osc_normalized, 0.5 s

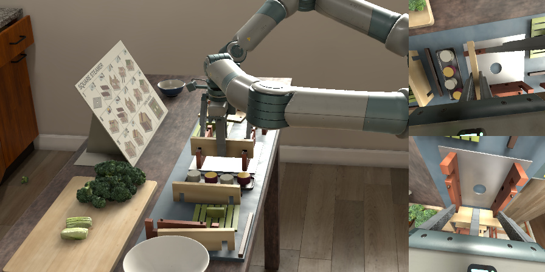R 654 22 89, 0 63 -78, -100 0 0, 126. L 654 68 69, 0 0 -100, 0 -100 0, 13. Base. Camera 303 1793 976, 20 -88 -44, -98 -20 -5

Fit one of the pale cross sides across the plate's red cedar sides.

[0.000, 0.000, 0.000, 0.000, 0.000, 0.000, -0.96, 0.001, -0.001, -0.152, 0.000, 0.000, 0.000, 0.99, 0.000, 0.000, 0.000]
